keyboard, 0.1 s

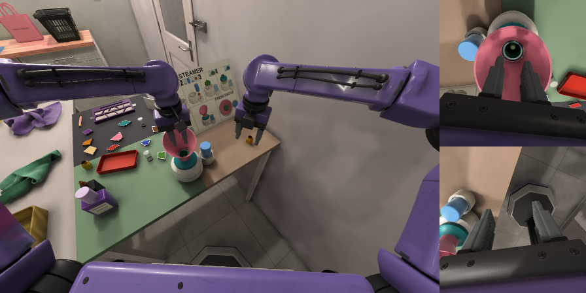R 97 366 349, 0 100 0, 90 0 -43, 58. L -139 375 343, 0 100 0, -94 0 -33, 27. Base. Camera 568, 0 77 64, 100 0 0

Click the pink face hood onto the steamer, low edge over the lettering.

L> f3
